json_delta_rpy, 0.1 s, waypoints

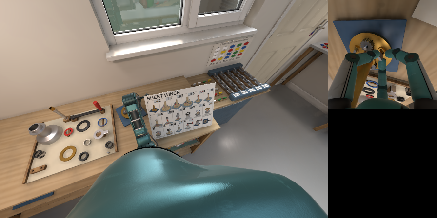R 567 27 65, 14 13 -98, -95 30 -9, 14, tips 0 -15 152, 14 8 151, -13 7 151. Base. Camera 97 -24 704, 53 -19 -83, -33 -94 0

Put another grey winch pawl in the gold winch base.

{"arm": {"position": {"x": 0.5, "y": -4.4, "z": -6.0}, "rotation": {"roll": 0.4, "pitch": 1.2, "yaw": 0.5}, "grip": 0.00, "thumb": {"thumb_x": 0.0, "thumb_y": 6.7, "thumb_z": -3.2}, "index": {"index_x": 0.2, "index_y": -0.2, "index_z": 0.0}, "middle": {"middle_x": 8.8, "middle_y": -5.3, "middle_z": -4.8}}, "base": {"forward": 0.1, "left": 0.0, "turn_left": 0.0}}
